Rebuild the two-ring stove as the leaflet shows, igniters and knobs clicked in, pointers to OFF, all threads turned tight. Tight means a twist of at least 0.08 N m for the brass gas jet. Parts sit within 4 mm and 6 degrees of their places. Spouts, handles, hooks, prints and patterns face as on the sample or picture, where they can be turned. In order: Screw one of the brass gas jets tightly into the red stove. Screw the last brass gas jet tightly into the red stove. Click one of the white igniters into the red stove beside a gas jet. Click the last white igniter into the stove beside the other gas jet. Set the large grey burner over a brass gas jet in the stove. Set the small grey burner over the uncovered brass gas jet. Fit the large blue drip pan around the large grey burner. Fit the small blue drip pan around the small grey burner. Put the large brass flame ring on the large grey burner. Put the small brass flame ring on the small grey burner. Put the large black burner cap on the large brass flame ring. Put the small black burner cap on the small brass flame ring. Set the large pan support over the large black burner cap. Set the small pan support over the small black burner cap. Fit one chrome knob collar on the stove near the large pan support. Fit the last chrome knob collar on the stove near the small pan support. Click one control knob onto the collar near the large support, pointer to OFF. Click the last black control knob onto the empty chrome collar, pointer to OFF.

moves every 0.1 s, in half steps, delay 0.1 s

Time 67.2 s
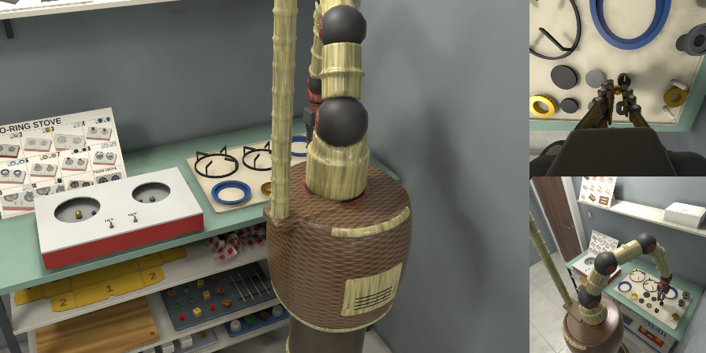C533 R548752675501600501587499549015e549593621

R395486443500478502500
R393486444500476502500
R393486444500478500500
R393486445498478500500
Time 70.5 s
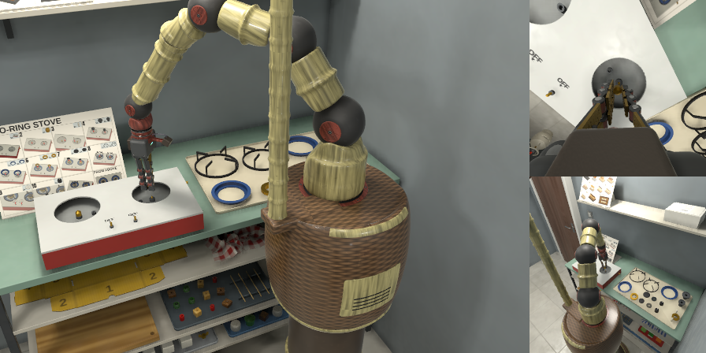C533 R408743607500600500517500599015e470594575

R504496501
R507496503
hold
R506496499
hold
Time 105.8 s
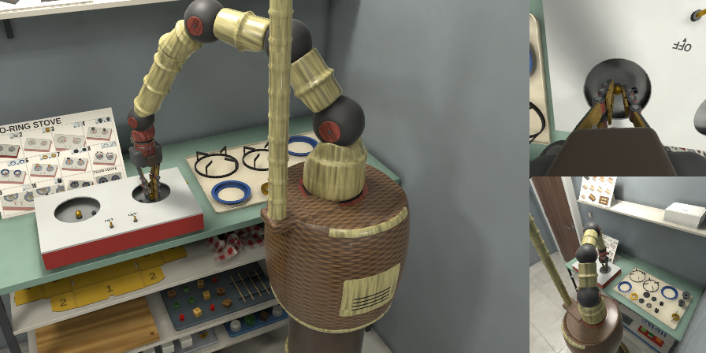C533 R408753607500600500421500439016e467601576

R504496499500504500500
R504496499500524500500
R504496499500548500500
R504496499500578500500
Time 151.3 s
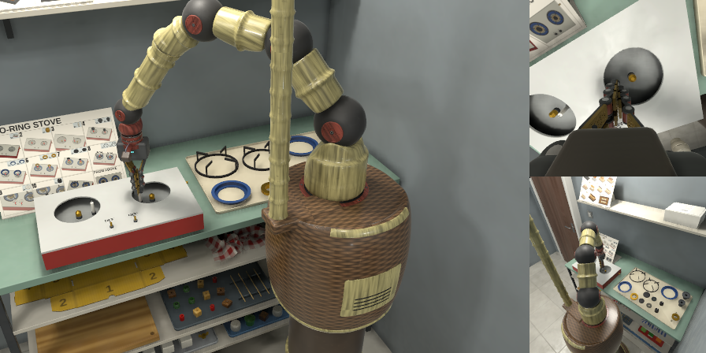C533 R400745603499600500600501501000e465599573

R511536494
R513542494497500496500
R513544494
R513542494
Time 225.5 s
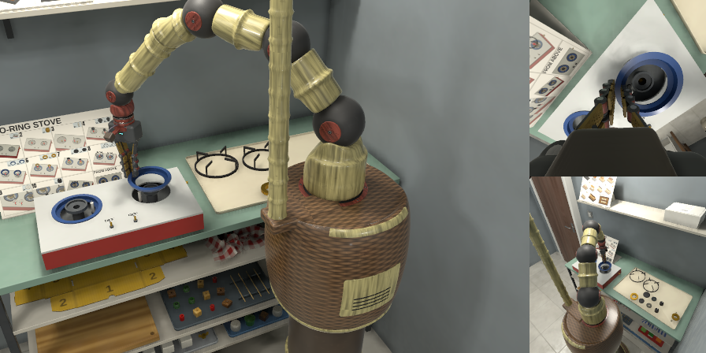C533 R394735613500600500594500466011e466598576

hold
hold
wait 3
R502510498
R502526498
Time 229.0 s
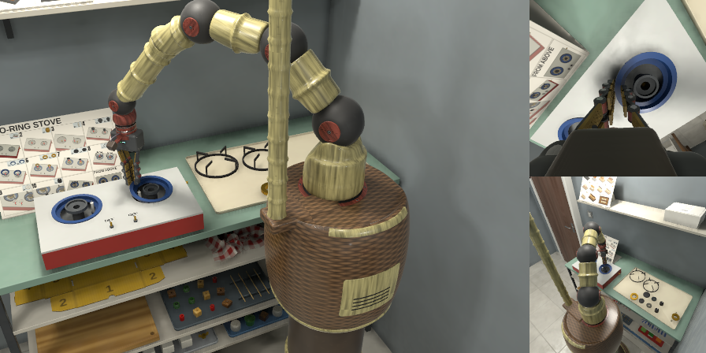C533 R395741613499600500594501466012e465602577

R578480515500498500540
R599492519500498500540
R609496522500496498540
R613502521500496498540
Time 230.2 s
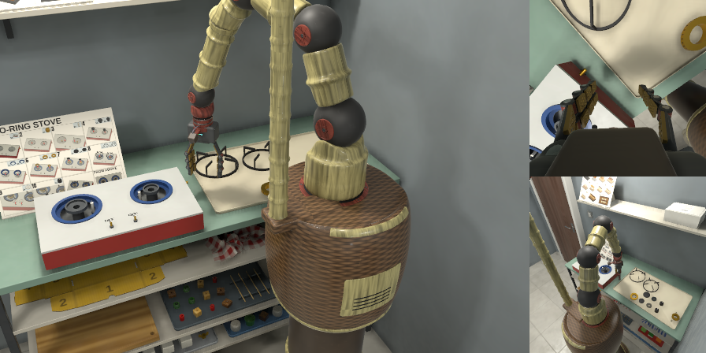C533 R455742626499600500596501473086e493584587

R612506523502494500500
R612506523
R612508523500496498500
R612508523500496498500
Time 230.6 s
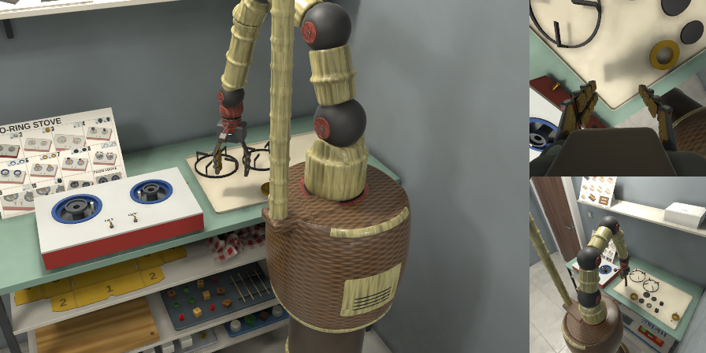C533 R478744630499600500597501476086e505581592

R611510521500496498500
R605514520
R597518520502498498500
R576520515
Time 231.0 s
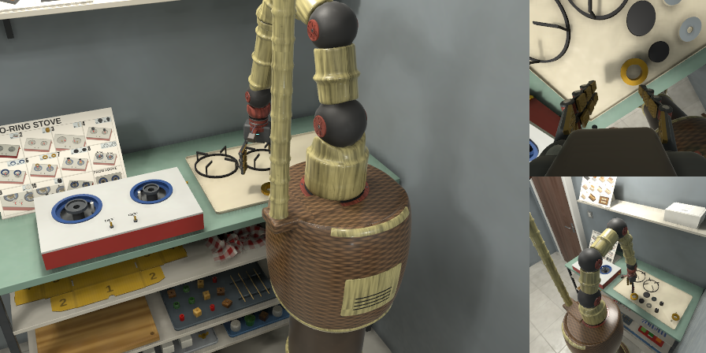C533 R499747634499600500598501479086e516581598

R550520510
R525516506
R511510502
R504504499
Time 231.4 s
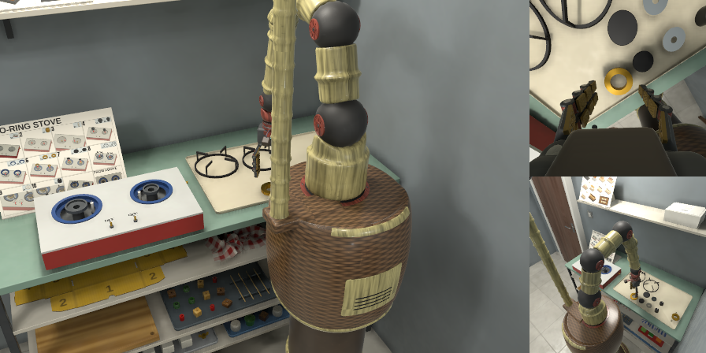C533 R508751636499600500598501479086e522584602

hold
hold
hold
hold
hold
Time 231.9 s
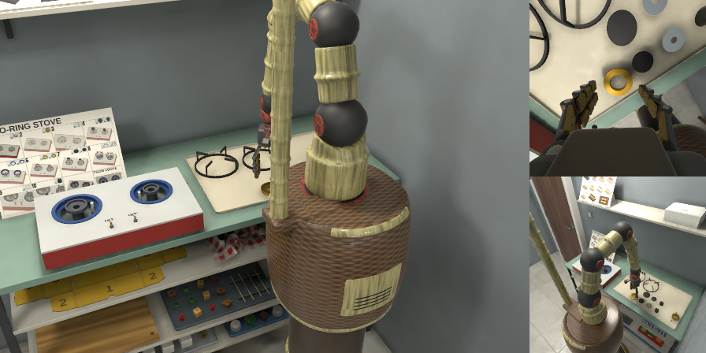C533 R509752636500600500598500479086e522585603

hold
R502512498
R502528498498498500500
R503542495
R502544500
R502538498
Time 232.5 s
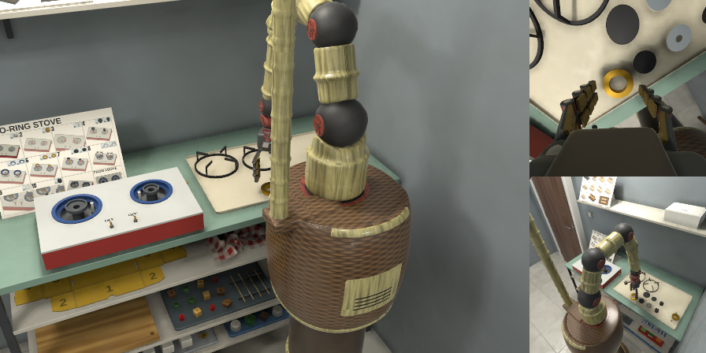C533 R508756636500600499598500480086e520589606

R502528498
R502516498
R504508497
hold
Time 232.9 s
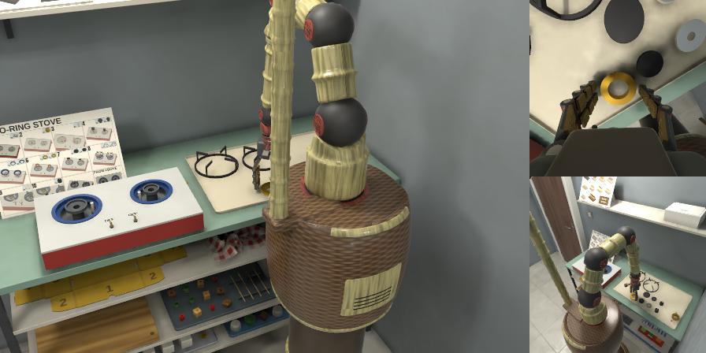C533 R508764636500600499598500480086e519595609

hold
R502498500
R502498500500500502474
hold
hold
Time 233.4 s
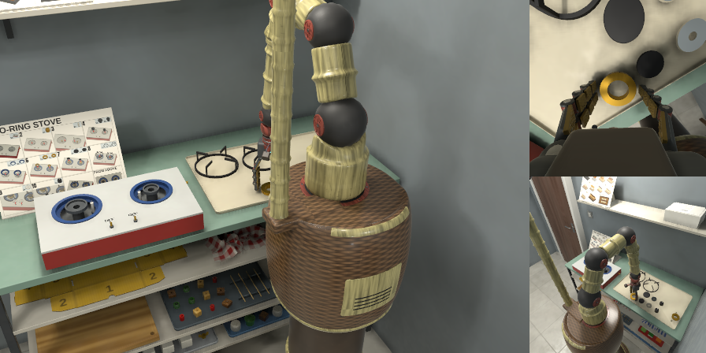C533 R508765636500600499598500480086e519595609

hold
hold
hold
hold
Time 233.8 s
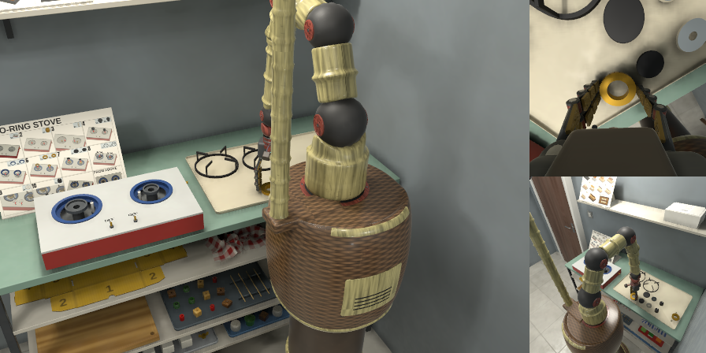C533 R509765636499600499598501480074e519595609

hold
hold
hold
hold
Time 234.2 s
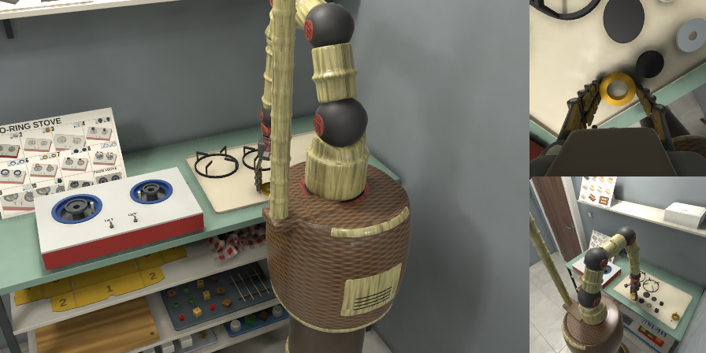C533 R509765636499600499598501480072e519595609

hold
R502478500502500498500
R498456498
R487428494
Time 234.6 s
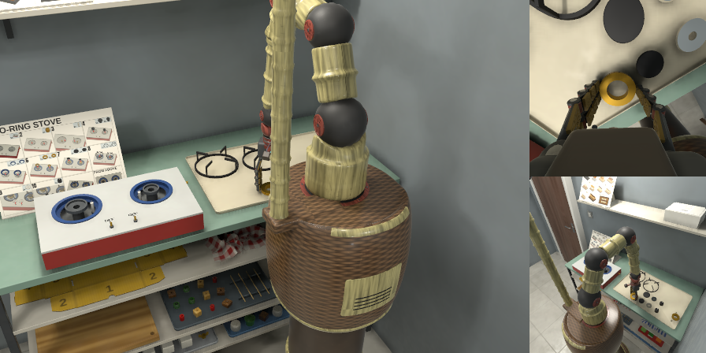C533 R509764636500600500598500480072e519594609

R471414487
R444414479
R420430469
R400450464
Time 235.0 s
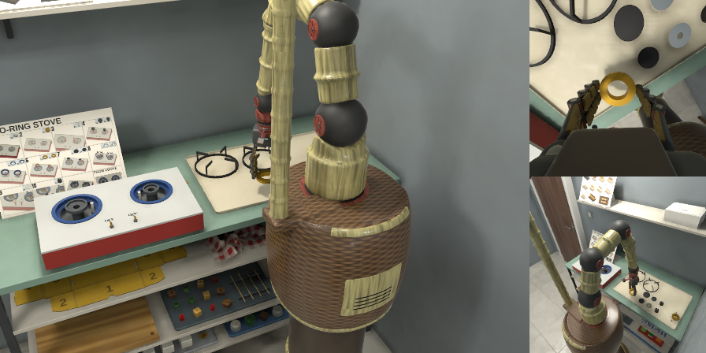C533 R503749634500600501598500480072e518582599

R392466462
R388478461
R388484461
R390486460
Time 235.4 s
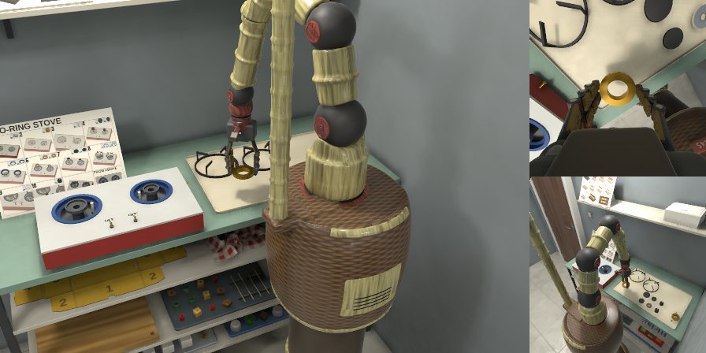C533 R481742627501600501598499480072e507578590

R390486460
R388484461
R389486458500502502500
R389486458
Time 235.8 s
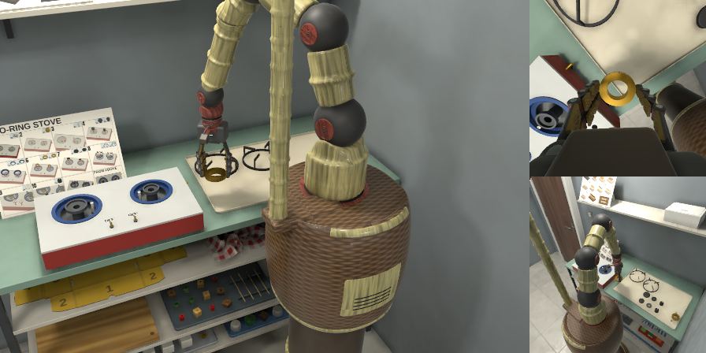C533 R459739619501600500598499480072e496579583

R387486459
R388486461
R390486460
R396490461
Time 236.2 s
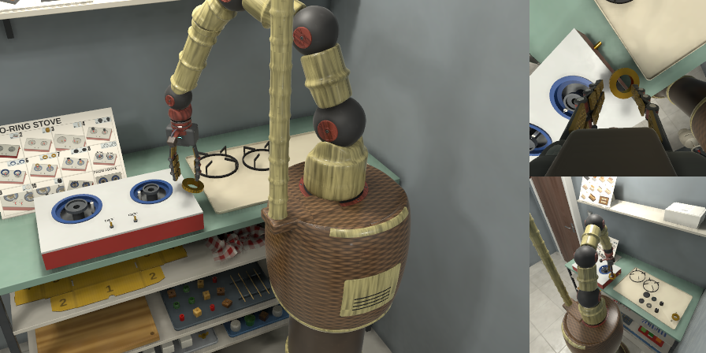C533 R436737611501600501598499479060e485582577

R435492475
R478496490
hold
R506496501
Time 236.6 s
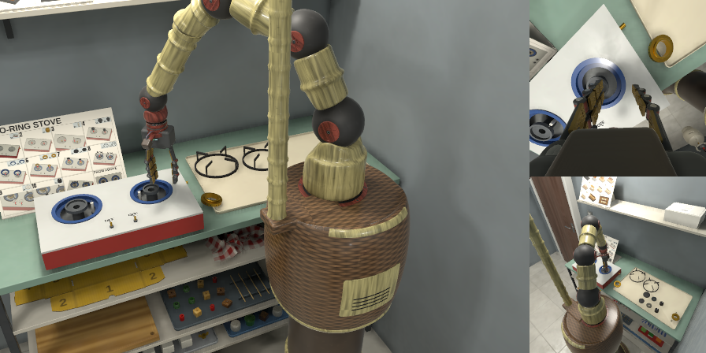C533 R421736606501600501598499479060e479585573

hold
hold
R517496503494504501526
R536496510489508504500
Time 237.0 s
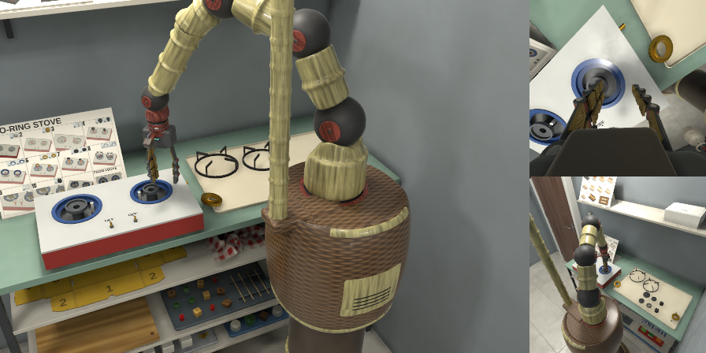C533 R421736607500600500598500479060e479585574

R551496515487518504500
R553496515487526504500
R551496513487530504500
R547496512487532506500
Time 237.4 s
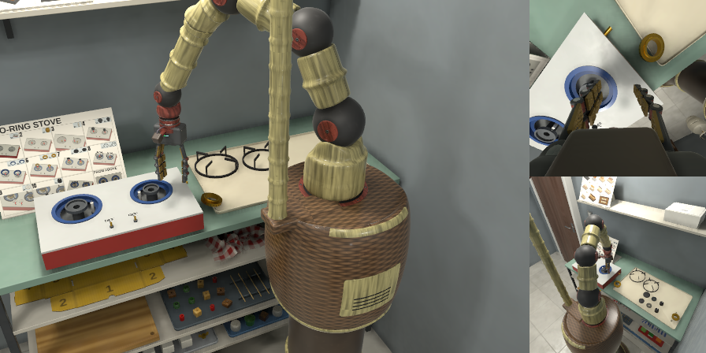C533 R429736609497600492595500469070e484584578

R545498513489532506500
R545496513489532506500
R547496512489530506500
R547498512489532506500
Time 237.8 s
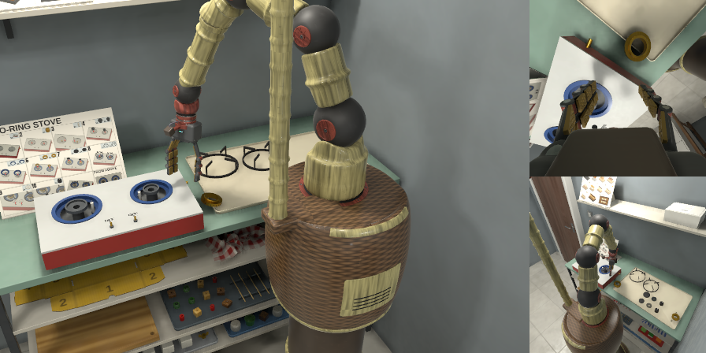C533 R437736612491599486587501451086e491582583

R545500514491532506500
R545504513493532505500
R545504514496530503500
R543506513500530500500
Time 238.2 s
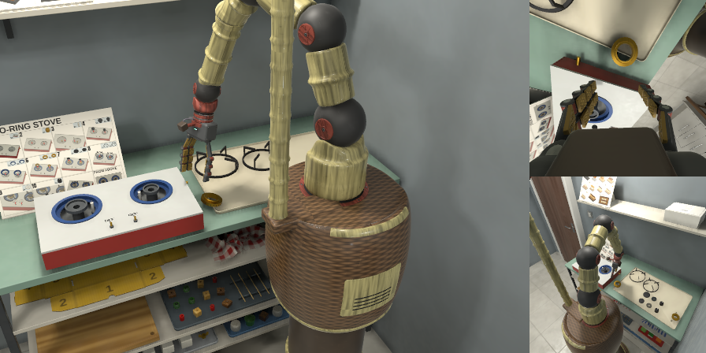C533 R447737615482597482572500431086e498581587

R542514511500532500500
R541518513500532500500
R539526512500532500500
R532532511502530500500
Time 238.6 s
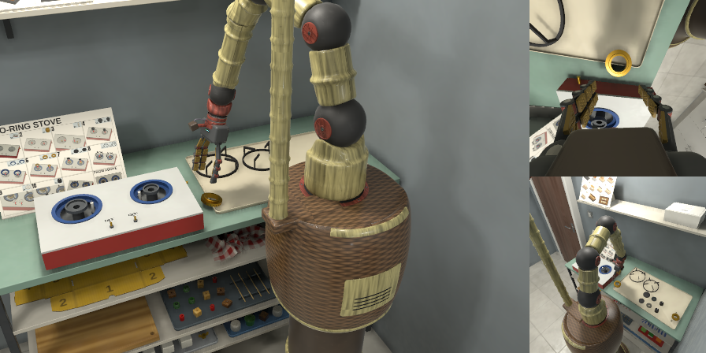C533 R455740618478596485555500416086e503581589

R523538504502524500500
R514538502500516500500
R508528501500508500500
R504514501
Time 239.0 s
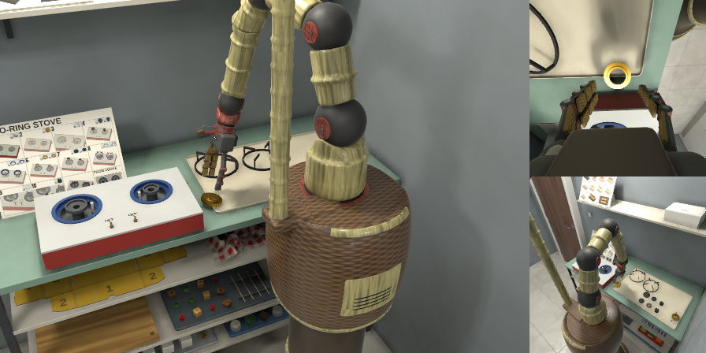C533 R460748619476597489540500408086e503586592

R502502500
hold
hold
hold
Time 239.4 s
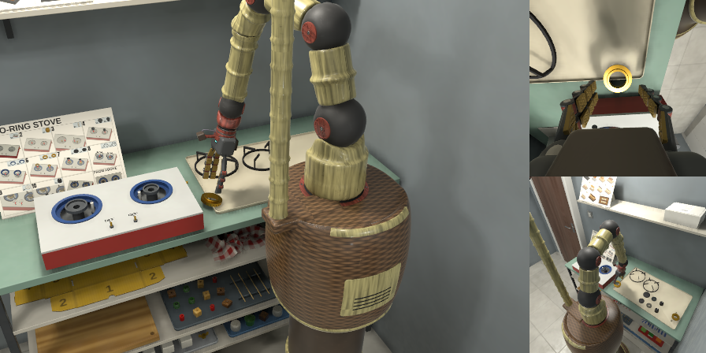C533 R460750619476597490539500408086e503588592

hold
hold
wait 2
R499508496505500491500
R497518494509500480500
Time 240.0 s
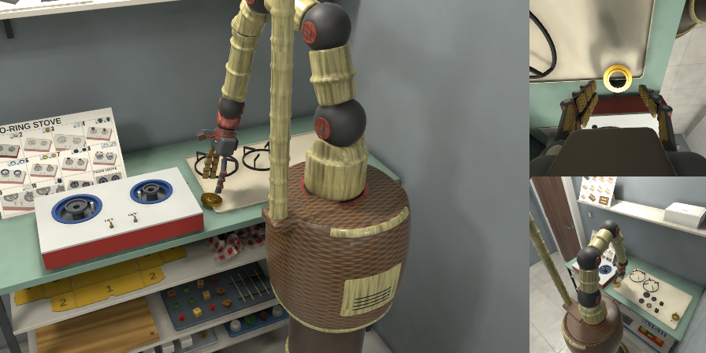C533 R460750619476597490539500408086e503588592

R493522493512500474500
R491520495511500472500
R493518495511500472500
R497518494511500472500
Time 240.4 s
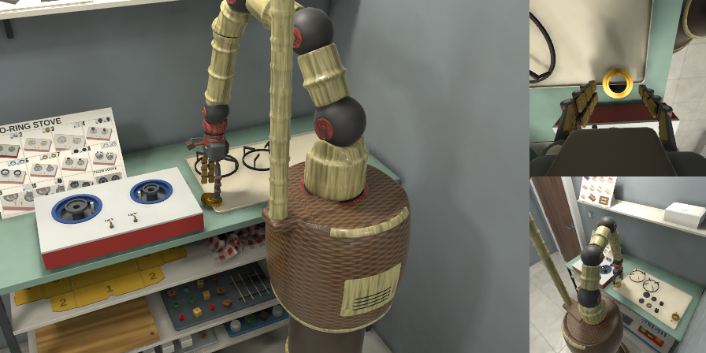C533 R458755619494600497539499408086e490588594

R497518494514500473500
R498520498514500475500
R498522500513500480500
R500522500506500487500
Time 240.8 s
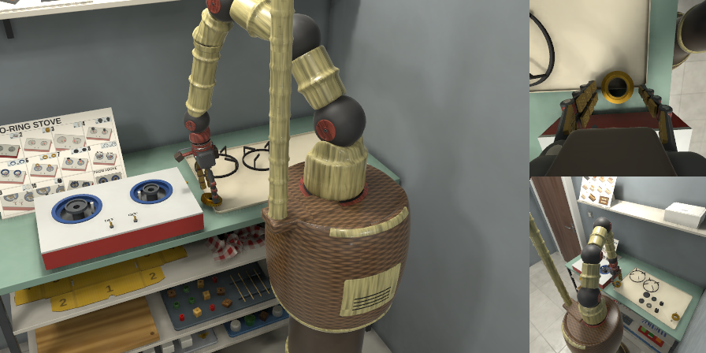C533 R456759618512599505539500408086e479592591

R502520500503500495500
R504514499
R504508499
hold
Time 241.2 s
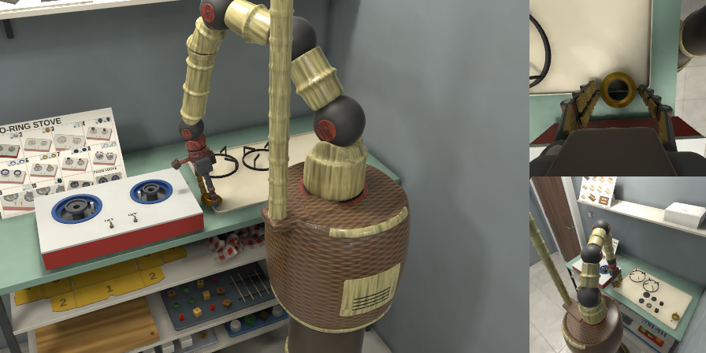C533 R456764618516598507538500408086e475598590

R504498497
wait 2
R502496498
R502496498500500500474
hold
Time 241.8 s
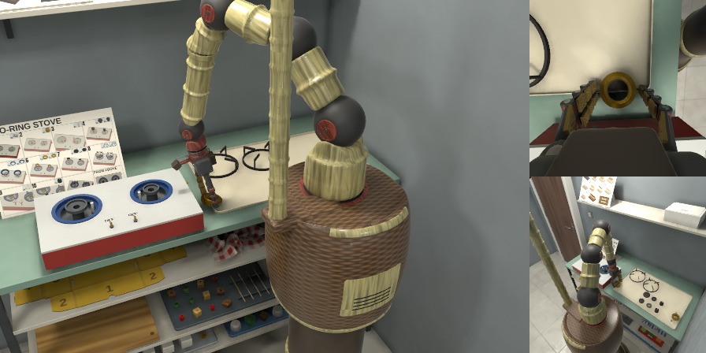C533 R456764618516598507539500408086e475598590

R502496498
hold
hold
hold
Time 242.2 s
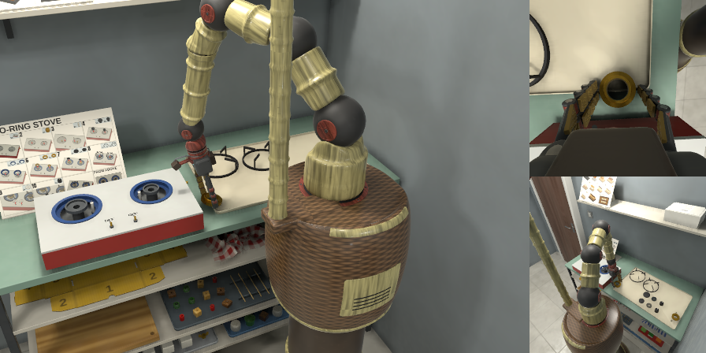C533 R456764618516598507539500408079e475598590

hold
hold
hold
hold
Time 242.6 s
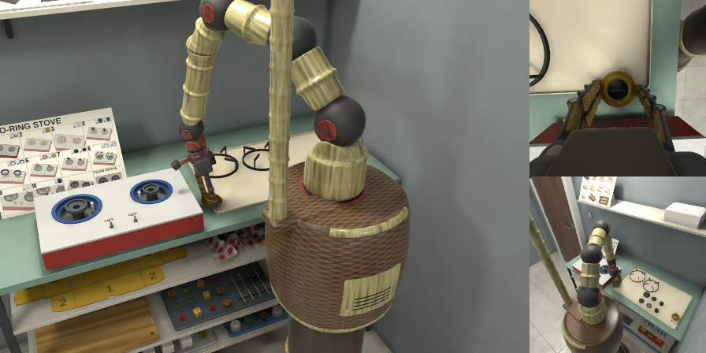C533 R456764618516598507539500408073e475598590

hold
hold
R504478499498500502500
R504462501497500507500
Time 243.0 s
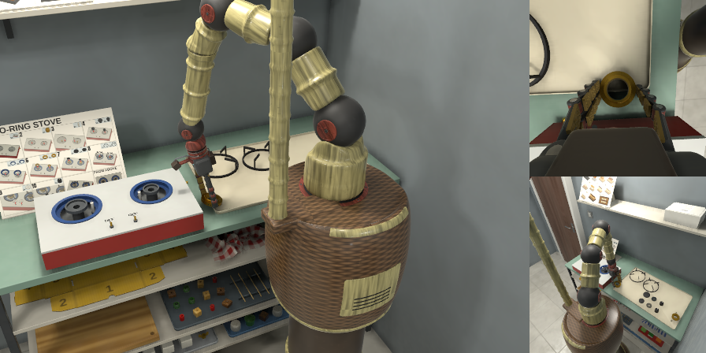C533 R456764618516598507539500408072e475598590

R509452505491500518500
R519456505486500527500
R522468508487500529500
R520478513488502526500
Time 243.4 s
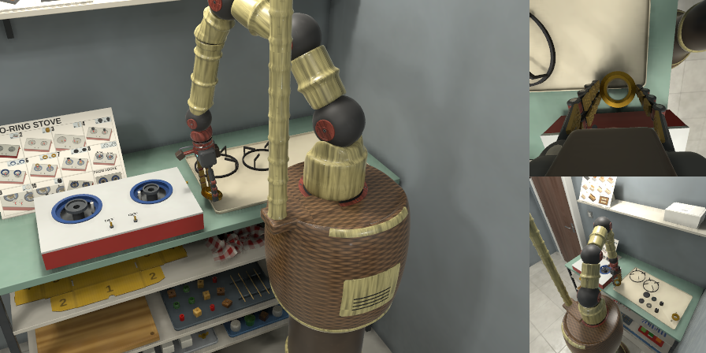C533 R457758618509600503539500408072e482590592

R520486511488502524500
R522486512489500528500
R527488514487500531500
R529490515486500535500
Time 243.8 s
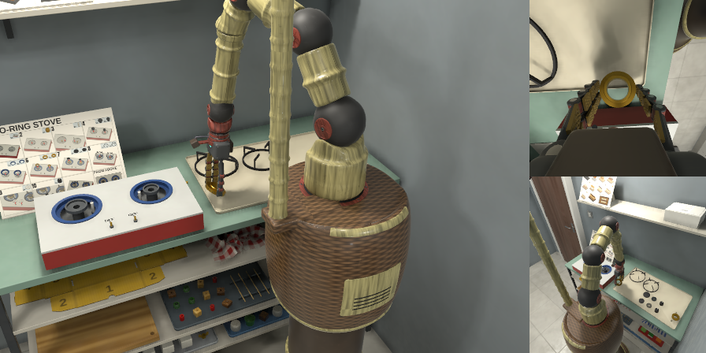C533 R461754621488599494538499408072e494587597

R529492515486500535500
R531494517486500537500
R531498517486500535500
R529500517486502535500
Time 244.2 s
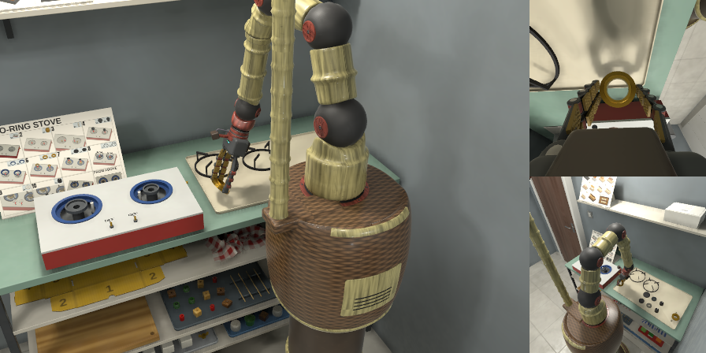C533 R466753623468594486539499408072e511592600

R531500515486502535500
R531500515486500537500
R531500515486500537500
R531500515484500535500
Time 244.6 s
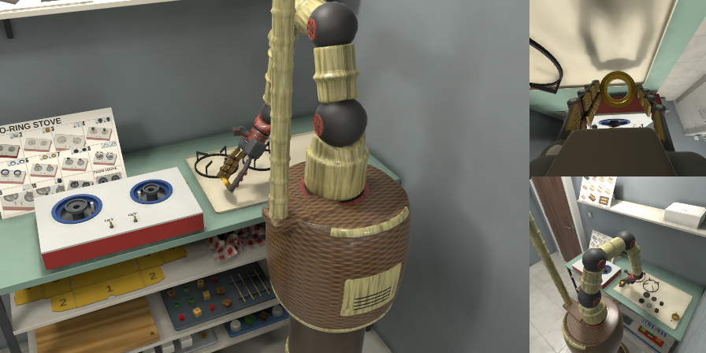C533 R473754627443579476539500408072e524601608

R531502513484500535500
R531504515486500535500
R531506515486502535500
R531510515487502529500
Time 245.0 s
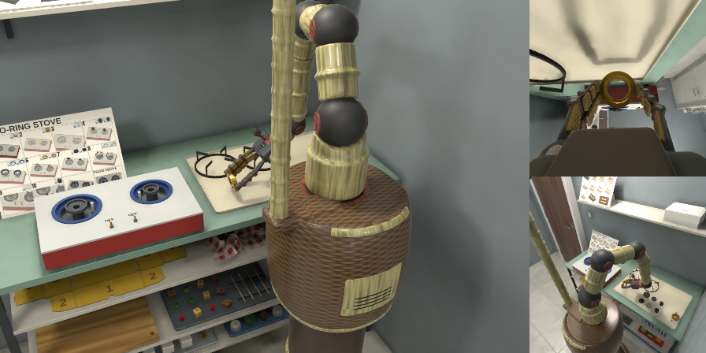C533 R478754630428562469539500408072e535615618

R531514515490500524500
R520512511
R511510504499500506500
hold
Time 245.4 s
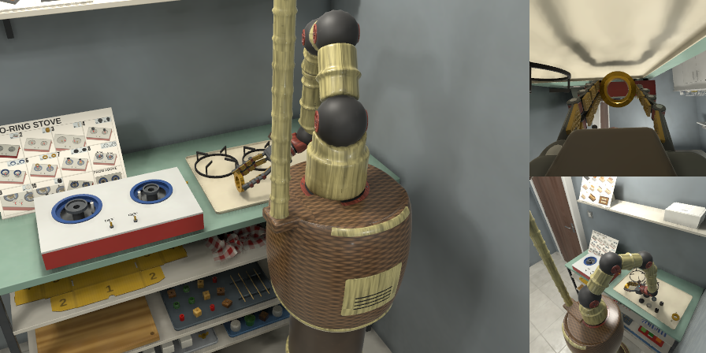C533 R484758634417544465539500408072e543628625

R499500496
hold
hold
hold
